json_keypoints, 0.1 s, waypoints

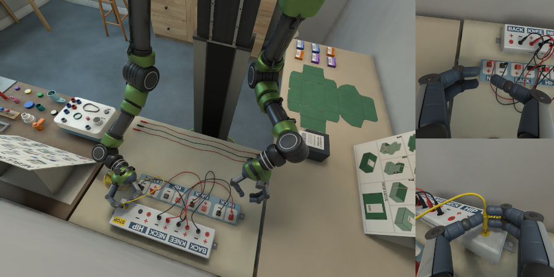R 594 -166 77, 89 46 -6, 46 -88 8, 3, tips 0 -10 128, 12 10 130, -12 10 131. L 454 241 152, 57 -1 -82, -1 -100 1, 18, tips 0 18 130, 12 -17 131, -12 -17 131. Base. Camera 664 124 810, -52 -10 -85, -28 96 6
{"right": {"points": [487.5, -221.5, 84.6, 588.5, -156.2, 76.0, 599.1, -176.4, 77.8], "thumb": [0.0, -9.9, 128.4], "index": [11.5, 10.1, 130.5], "middle": [-11.5, 10.2, 130.6]}, "left": {"points": [385.7, 242.3, 250.4, 454.1, 222.3, 152.0, 454.5, 259.9, 151.8], "thumb": [0.0, 18.0, 129.6], "index": [11.5, -16.8, 130.5], "middle": [-11.5, -16.5, 130.6]}, "base": [0.0, 0.0, 0.000]}

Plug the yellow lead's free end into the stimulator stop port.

{"right": {"points": [486.8, -222.2, 78.7, 588.1, -157.7, 70.0, 597.7, -175.8, 72.0], "thumb": [0.0, 0.1, 122.1], "index": [11.5, 2.7, 126.9], "middle": [-11.5, 2.3, 126.5]}, "left": {"points": [384.8, 242.3, 249.5, 454.1, 222.6, 151.6, 454.4, 260.7, 151.6], "thumb": [0.0, 18.7, 129.5], "index": [11.5, -17.3, 130.7], "middle": [-11.5, -16.9, 130.7]}, "base": [-0.3, 0.1, 0.000]}
